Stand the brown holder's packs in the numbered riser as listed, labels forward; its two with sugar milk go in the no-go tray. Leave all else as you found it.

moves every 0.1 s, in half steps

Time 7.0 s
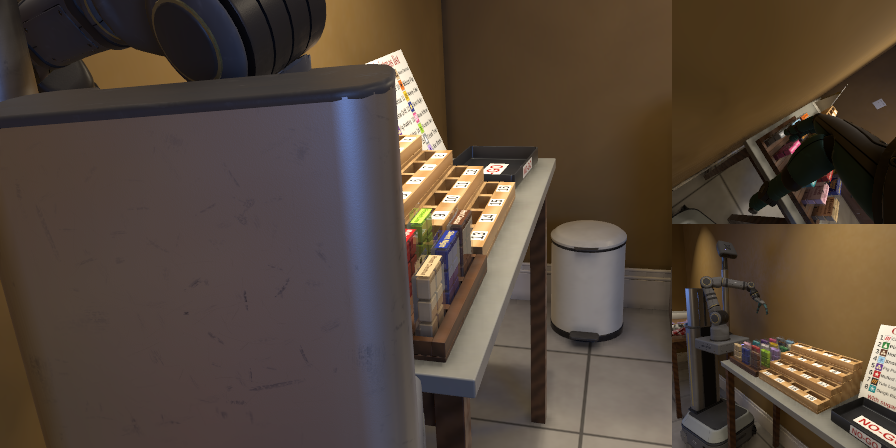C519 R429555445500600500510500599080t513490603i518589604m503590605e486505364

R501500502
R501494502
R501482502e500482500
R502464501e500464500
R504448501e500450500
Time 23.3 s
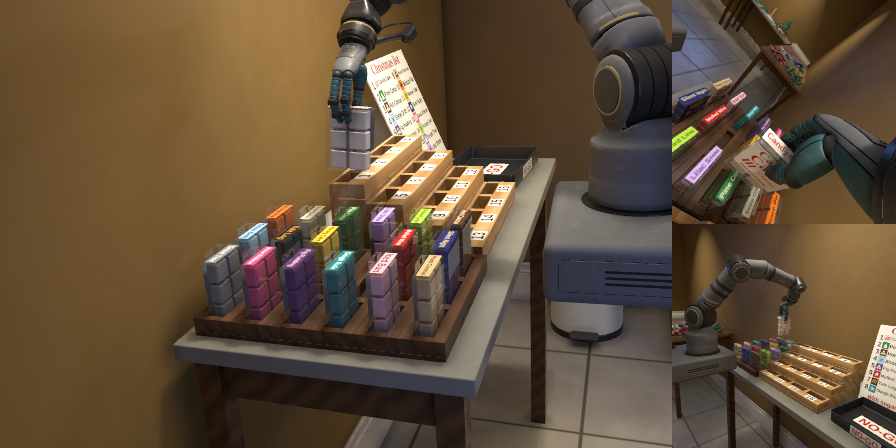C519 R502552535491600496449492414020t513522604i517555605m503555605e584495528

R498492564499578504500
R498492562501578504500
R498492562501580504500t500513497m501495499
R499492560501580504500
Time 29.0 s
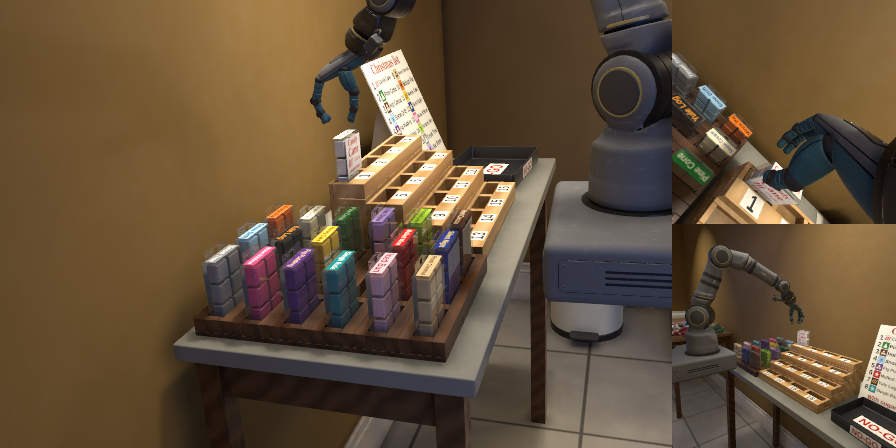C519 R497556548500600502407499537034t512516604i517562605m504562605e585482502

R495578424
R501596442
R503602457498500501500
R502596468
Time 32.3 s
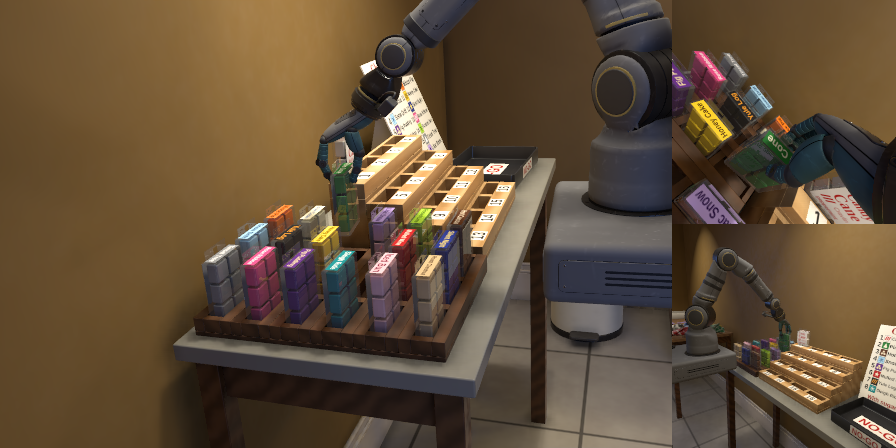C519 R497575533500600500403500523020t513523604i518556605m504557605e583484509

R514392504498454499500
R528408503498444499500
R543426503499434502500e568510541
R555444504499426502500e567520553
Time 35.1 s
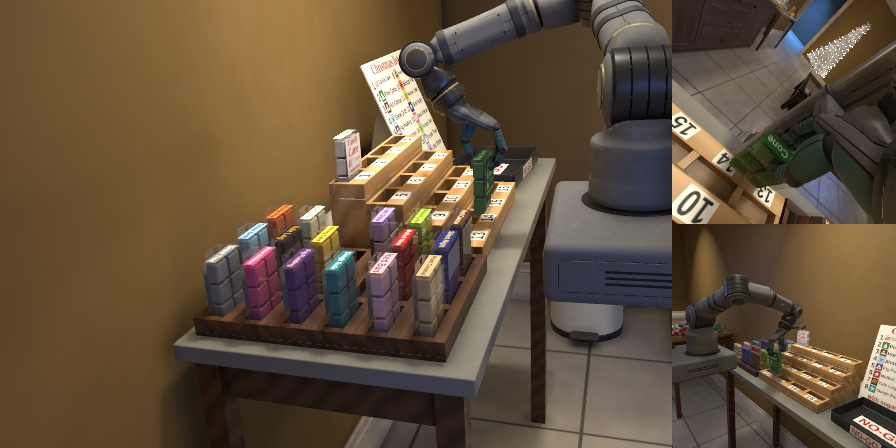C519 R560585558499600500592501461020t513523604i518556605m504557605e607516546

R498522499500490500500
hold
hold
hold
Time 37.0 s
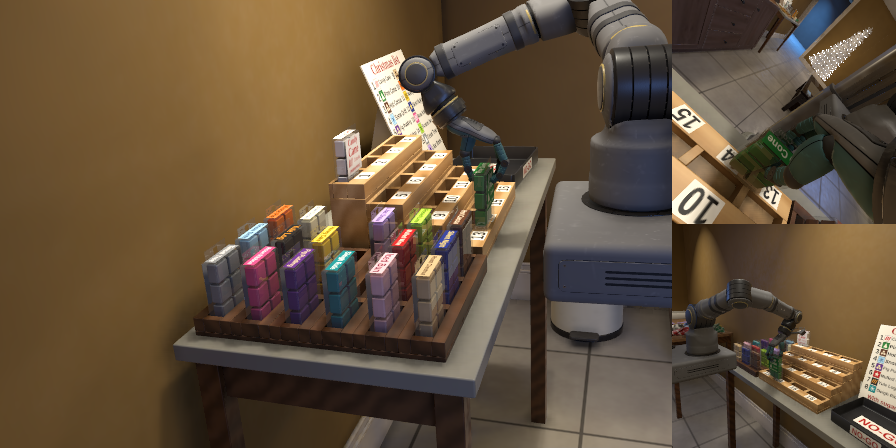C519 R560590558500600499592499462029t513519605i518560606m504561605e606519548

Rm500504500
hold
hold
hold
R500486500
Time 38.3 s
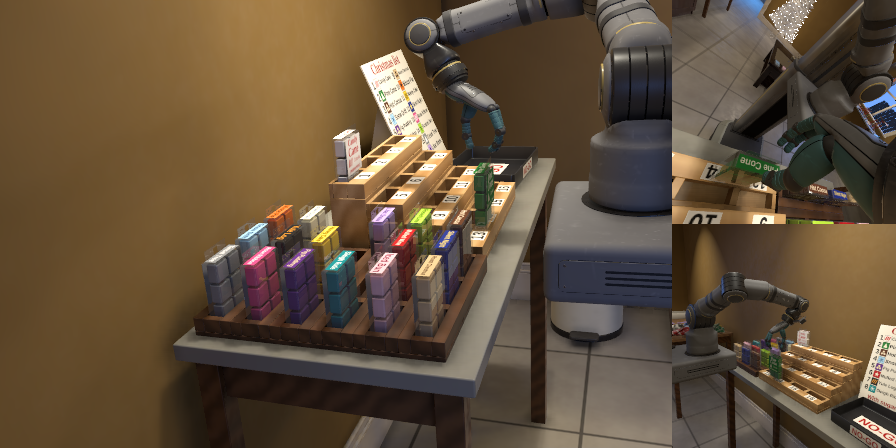C519 R560575558500600499564499424038t513514605i518565606m504565605e610514545

R500496500500594500500
R500498500500594500500
R500498500500594500500
R500498500500594500500
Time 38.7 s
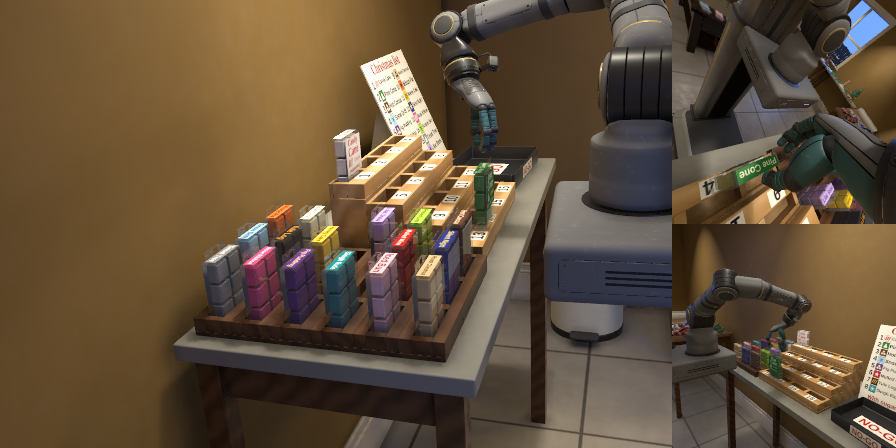C519 R560575558500600500511500401038t513514605i518565606m504565605e617512542

R501498498500592500500
R500498500500592500500e554478459
R498498499500592500500
R498498499500594500500
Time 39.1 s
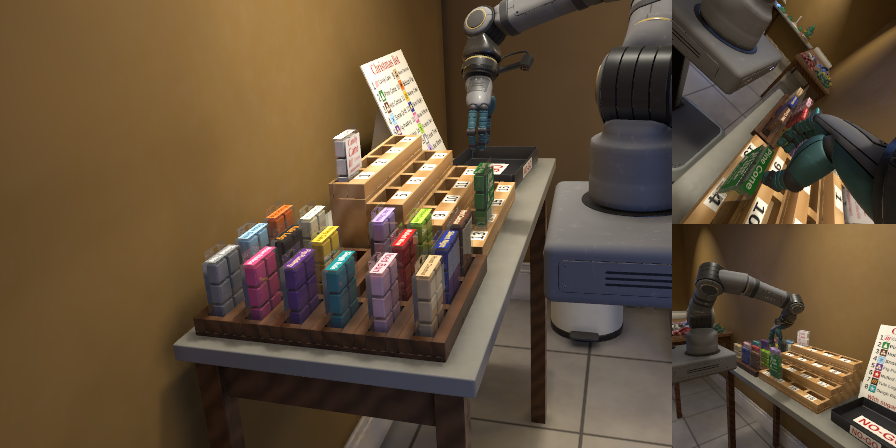C519 R560574558500600500454500411038t513514605i518565606m504565605e627507534

R496498499498594499500
R496500499498594499500
R496502499500592500500
R498504499501592498500
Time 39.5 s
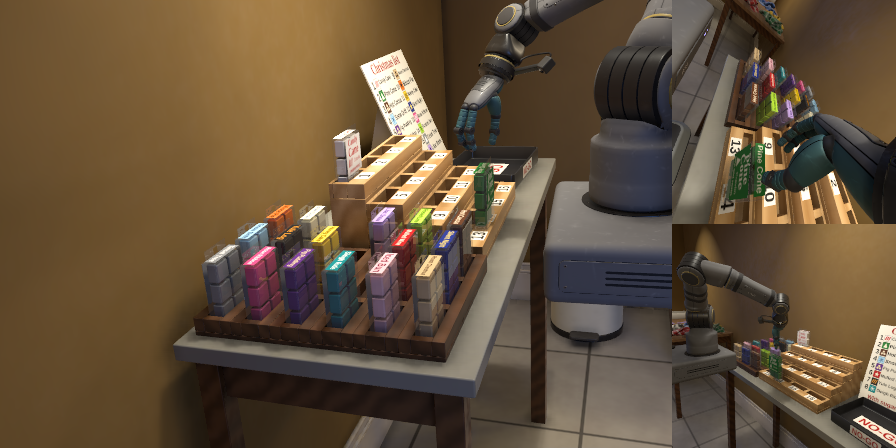C519 R559574558500600500412500452038t513514605i518565606m504565605e633499522

R496504501500592500500
R498506501500592500500
R498506501500588500500
R500506500500576500500
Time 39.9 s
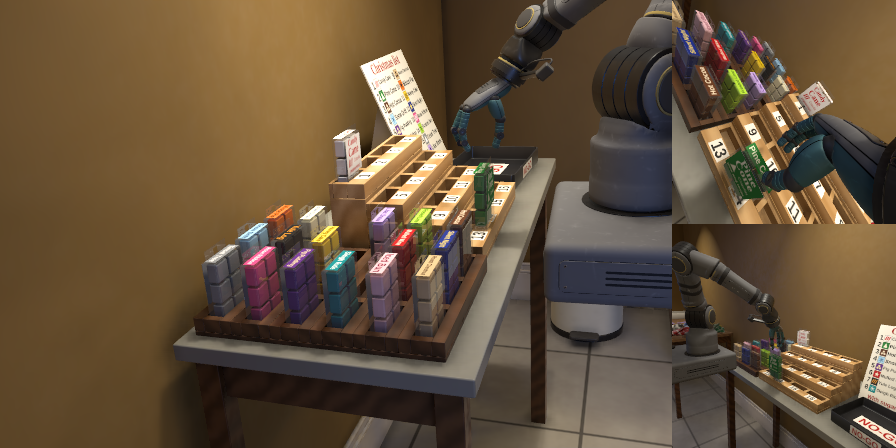C519 R559575558500600499400500508038t513514605i518565606m504565605e631490508

R498506501500558500500
R499504502500538500500
hold
hold
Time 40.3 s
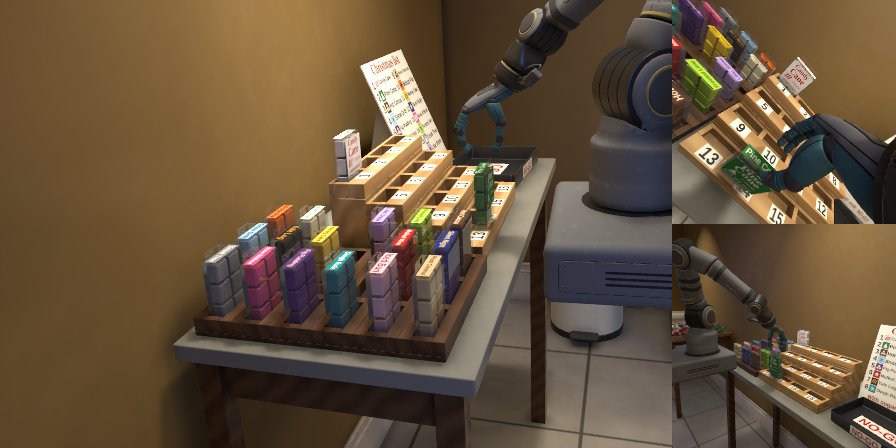C519 R559576558500600499407501536038t513514605i518565606m504565605e626486502

hold
R498500501500500500500
hold
R498510499
R498526499502502501500
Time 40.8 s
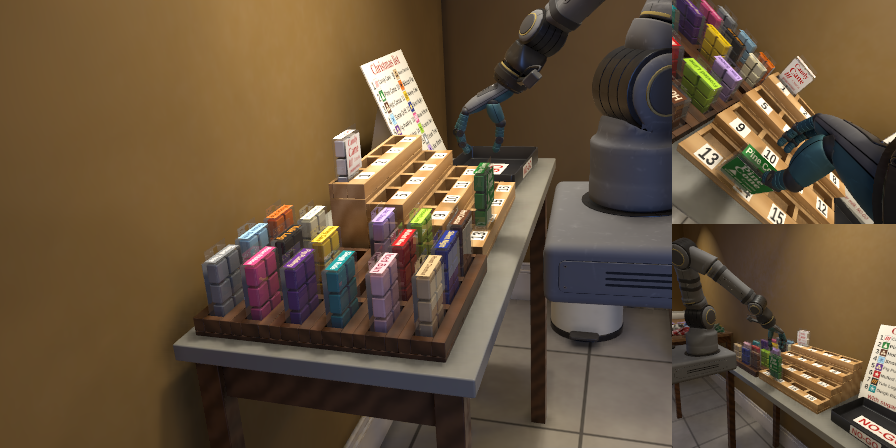C519 R559577558500600499407500537038t513514605i518565606m504565605e626486502

R498544499
R498556499502502501500
R498556499
R498550499501502498500
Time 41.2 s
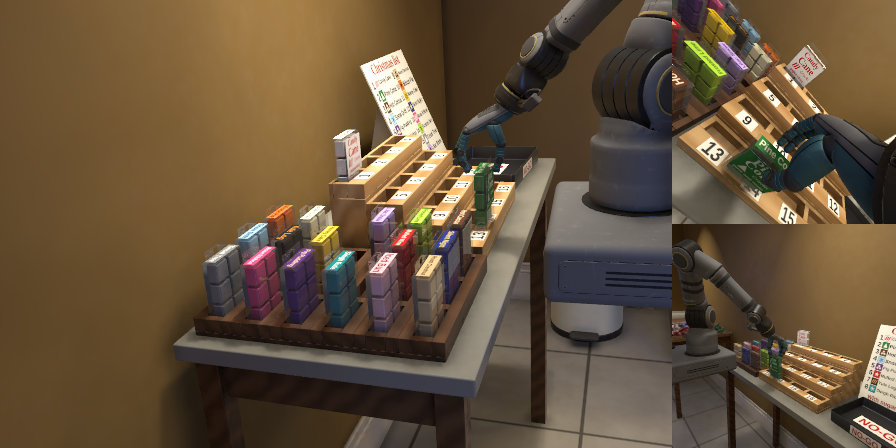C519 R559587558500600500407500538038t513514605i518565606m504565605e627488508

R498536499
hold
hold
hold
hold
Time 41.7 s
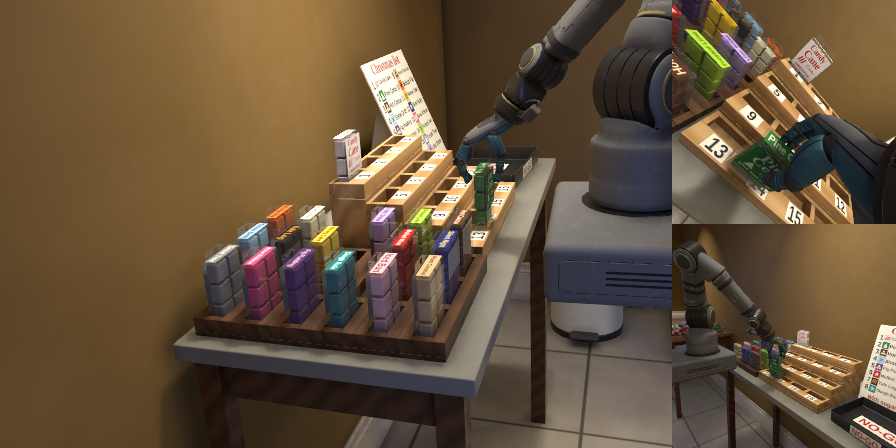C519 R559590558500600500408500538038t513514605i518565606m504565605e626489512

hold
hold
R498498501
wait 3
Rt500507500i500493500m500495500
Rt500513500i500488500m500489500
Rt500513500i500487500m500488500
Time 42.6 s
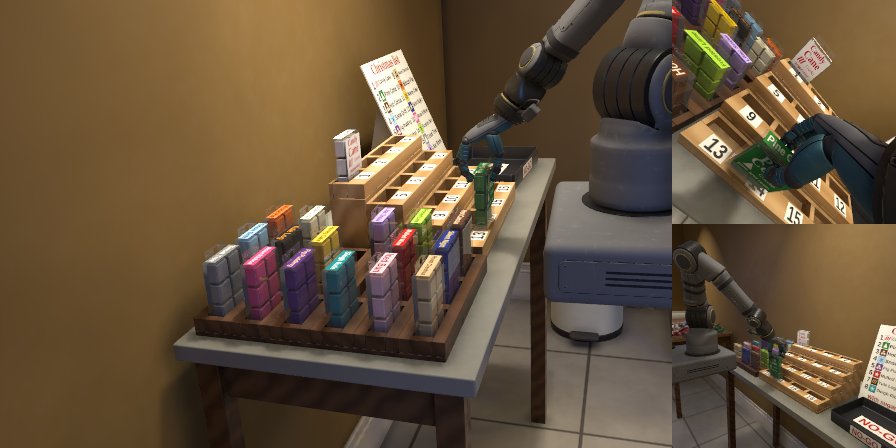C519 R559590558500600500408500538024t513521605i518557606m504558605e626489512

Rt500508500i500493500m500489500
Rt500501499i500497499m500500499
Rt501508498i499495498m500500499
Rt501514496i499492497m500499498
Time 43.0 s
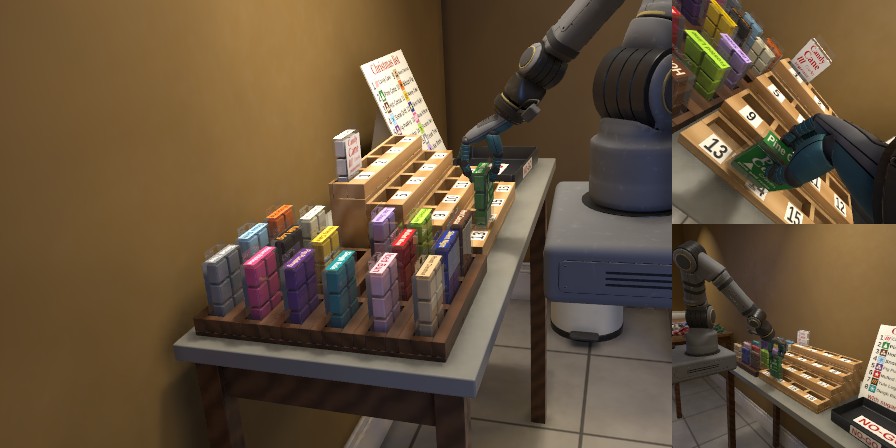C519 R559590558500600500408500538022t512521605i518555606m504556605e626489512

Rt502516495i499491497m500497498
R499488502
R499466502t502515496i500489497m500495499
R490446506502500501500
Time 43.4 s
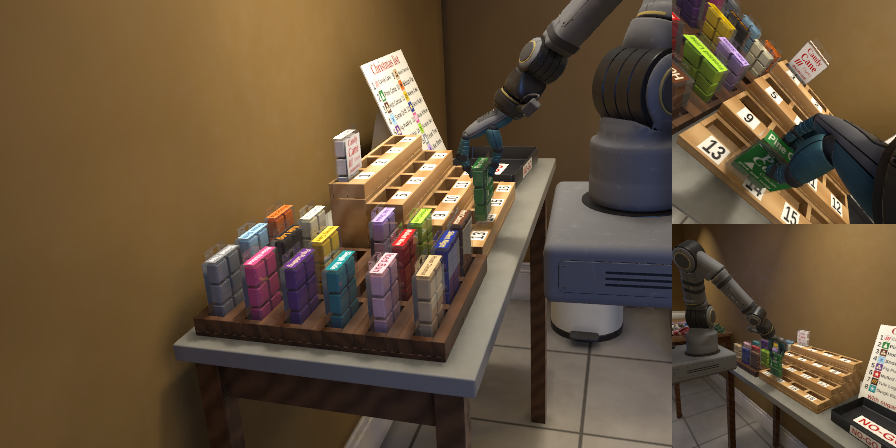C519 R559586558500600500408500538020t513523604i518555606m504556605e626488510

R476436512501498502500
R454432525503498503500
R432430538505498503500
R415428548507500504500
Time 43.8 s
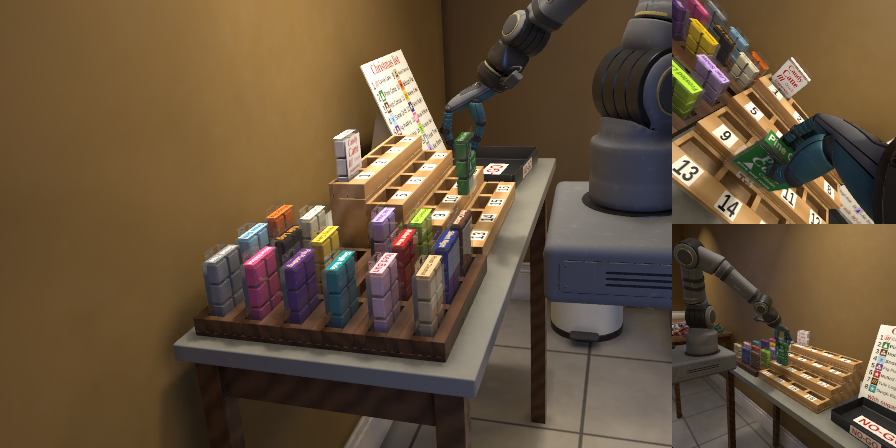C519 R550574563499600503407498537020t512522605i518555606m504556605e622485506

R406430551509500506500
R405434553509500506500
R403436553511500507500
R401442554511500507500
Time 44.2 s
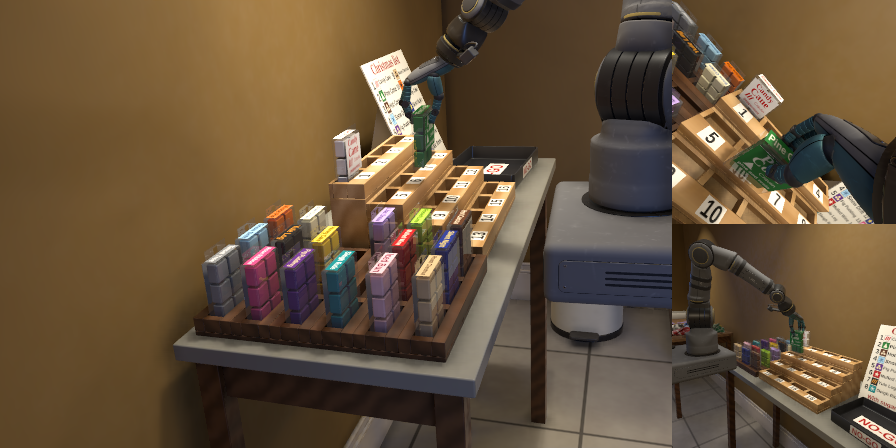C519 R533562572495600508407493537020t512522605i518555606m504556605e611484510

R398448556509500506500
R399462554509500506500
R404482551507500504500
R421502539505500503500
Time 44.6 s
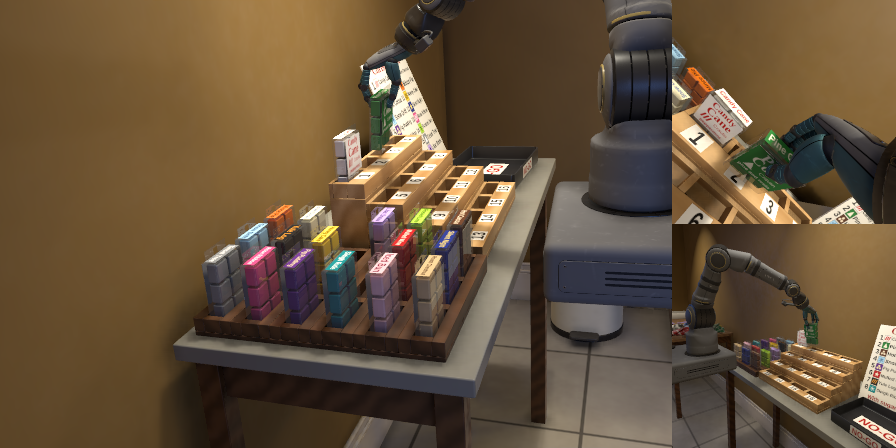C519 R515556582492599512408488536020t512522605i518555606m504556605e601487519

R445518527
R469520515
hold
R498506501
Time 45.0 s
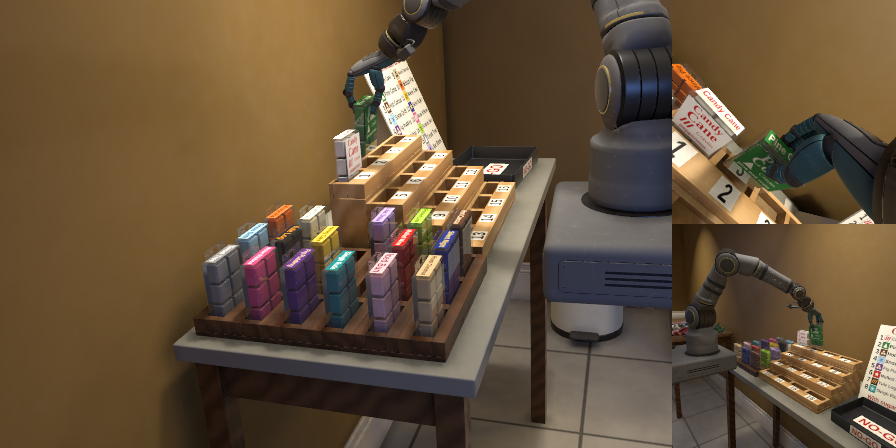C519 R510559584491599513408487536020t513522605i518555606m504556605e596490524

R500502500502500501500
R500500500
hold
R501506498502500501500
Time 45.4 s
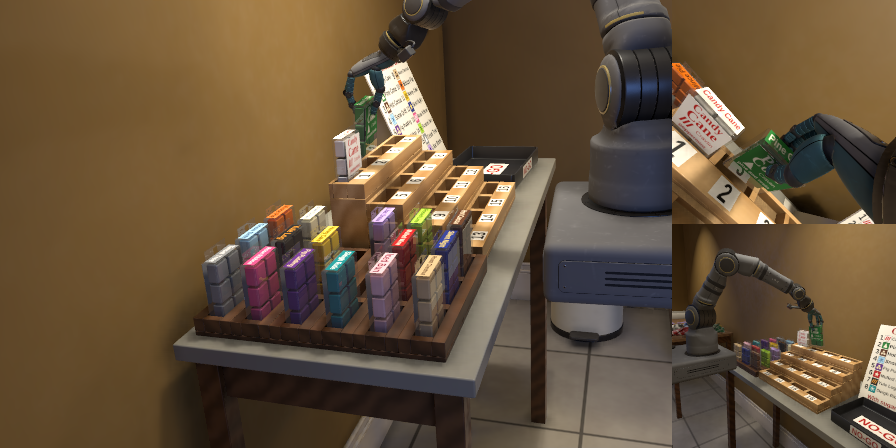C519 R510559584491599514408487536020t513522605i518555606m504556605e596490524

R501520498505502503500
R503526495
R506520493504502501500
R504512493
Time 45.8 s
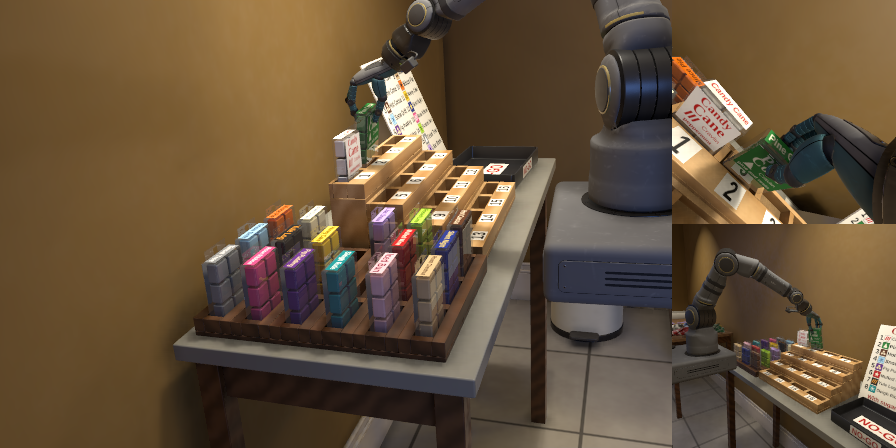C519 R510563584490598517408484537020t513522605i518555606m504556605e596490524

R500508494
R494510500497500497500
R489516510491500494500
R488520515486500490500
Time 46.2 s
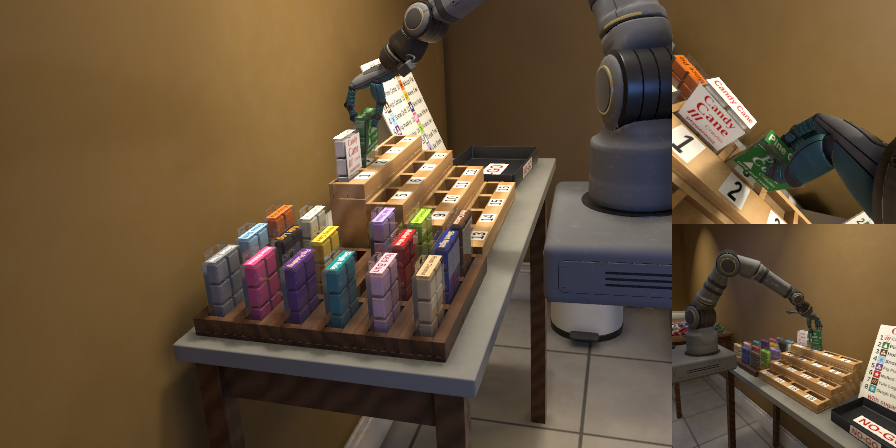C519 R509565584492599514408488537020t513522605i518555606m504556605e594490525

R489524518482500489500
R492524516484500490500
R493522511489500493500
R494514507493500496500
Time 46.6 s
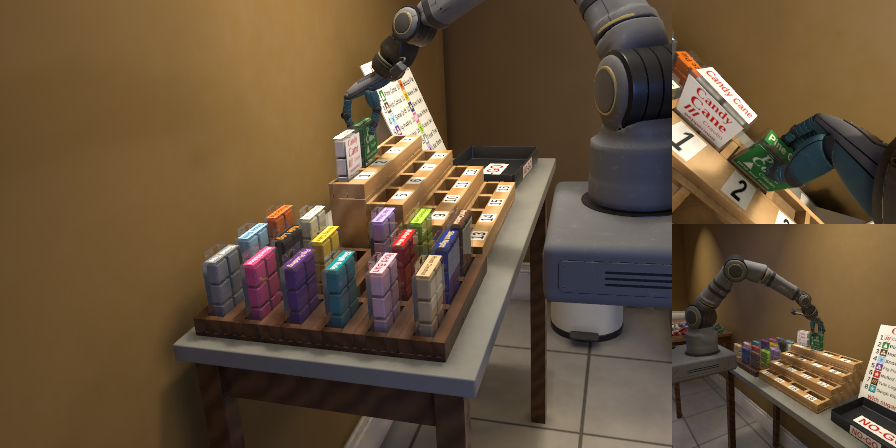C519 R508570586498600505408497538020t513522605i518555606m504556605e590495530

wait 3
Rt501511497i499492498m500496498
R500498500t500504499i500497499m500499499
Rt500499500i500501500m500501500
Rt500499500i500501500m500502500
R500496500t500498500i500502500m500502500
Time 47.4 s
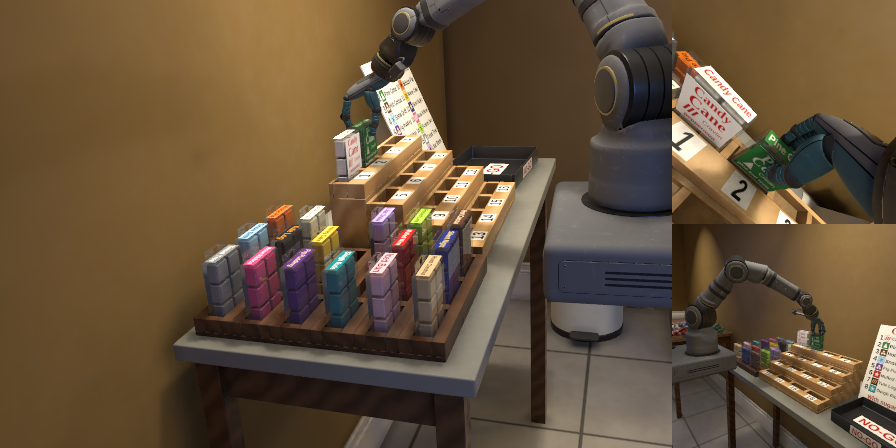C519 R508570586499600504408497538024t512521605i518556606m504557605e590496530

R500492500t500498500i500502500m500503500
R500474500t500495500i500507500m500505500
R498454499i500506500
R498434499500492500500t500497500
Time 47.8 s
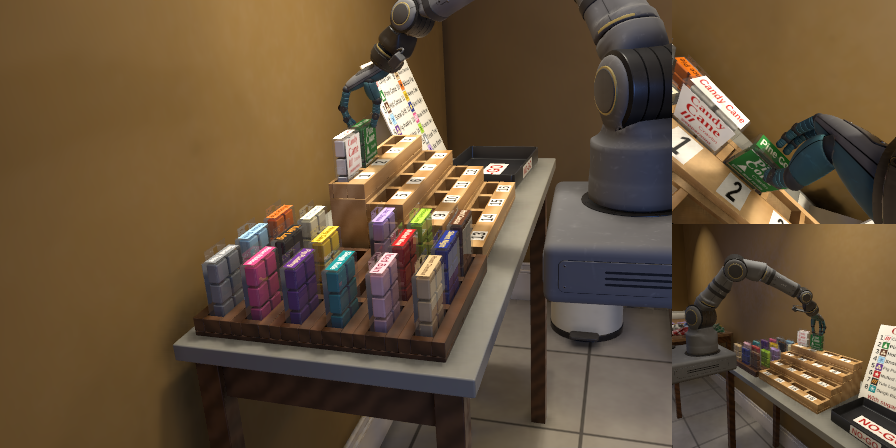C519 R508564586499600504407497538033t512516605i518562606m504562605e590495529

R499428496500480500500i500501500
R505442481500464500500
R510466461500450500500
R514488442498438499500
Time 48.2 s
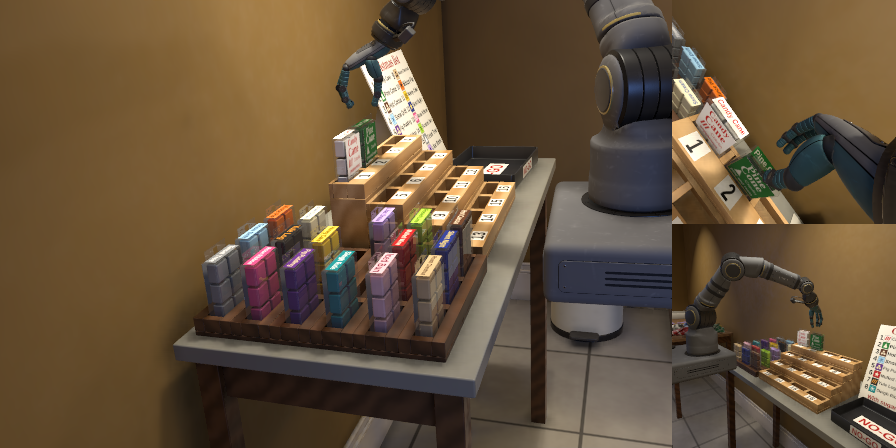C519 R509555582498600504401497515034t512516605i518563606m504563605e594494529

R515498429498430499500
R517504422498426499500
R517506420498426499500
R518508418498426499500
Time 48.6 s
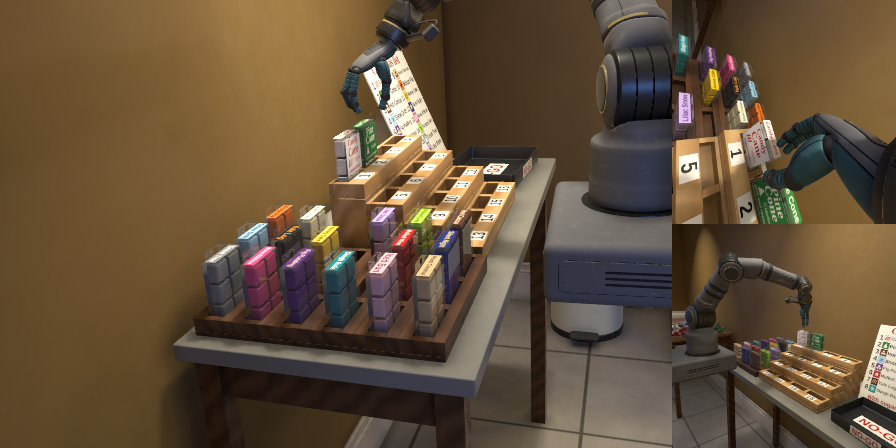C519 R512555568497600502405498470034t512516605i518563606m504563605e599496532

R518510418498426499500e513520522
R518512418499426498500
R518514418499426498500
R518514418499426498500
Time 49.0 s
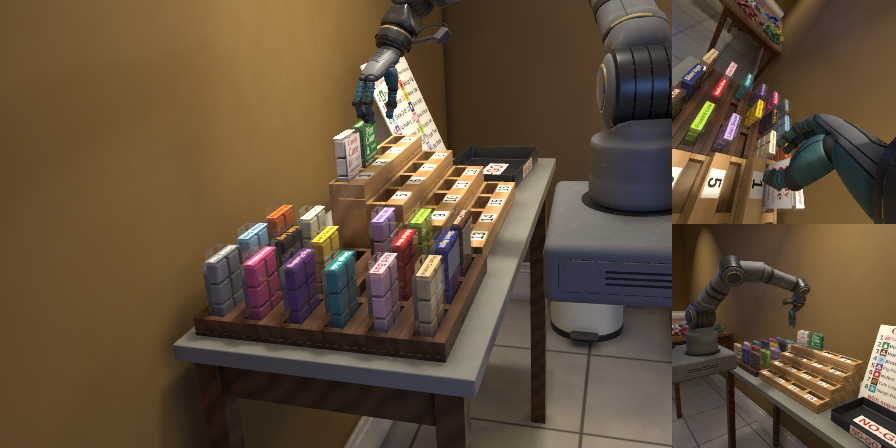C519 R516558553497600501428499430034t512516605i518563606m504563605e601499535

R518516418499426498500
R519518420499426498500
R519520420501426498500
R519522422500428500500
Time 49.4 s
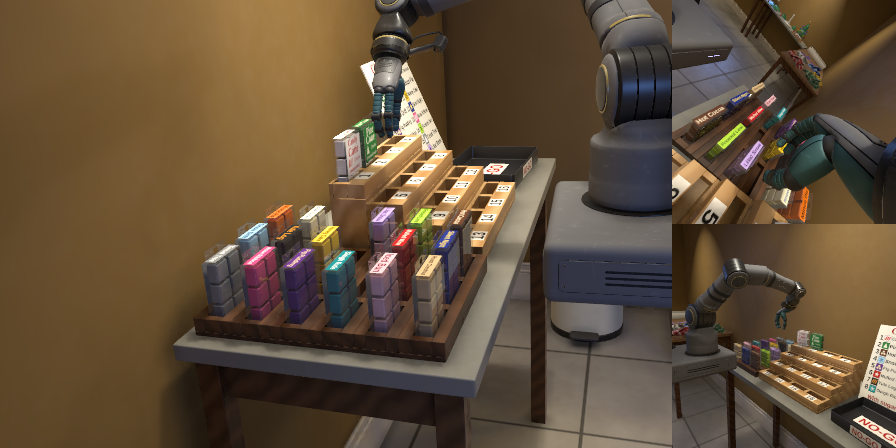C519 R519561538498600500468499405034t512516605i518563606m504563605e598501537

R519526422501428498500
R520530425499428498500
R520532425499426498500
R521534427501426498500
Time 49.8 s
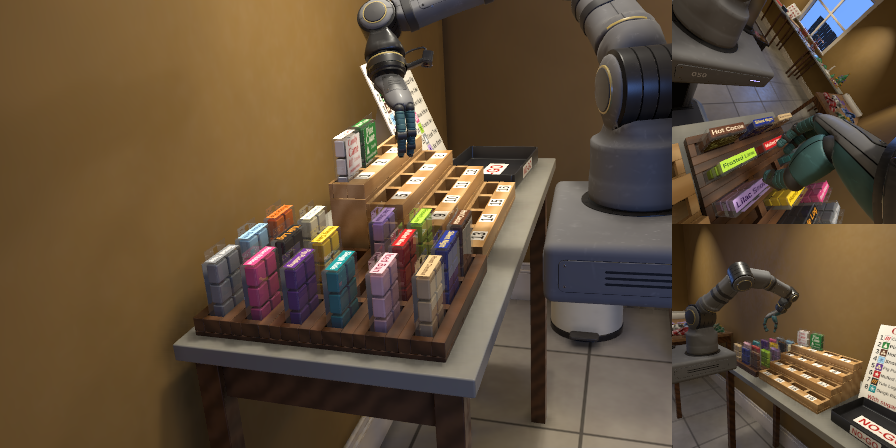C519 R523567524499600499513499401034t512516605i518563606m504563605e593503538

R521536429500428500500
R523540430500428500500
R523542430500428500500e457520505
R522544431502426499500
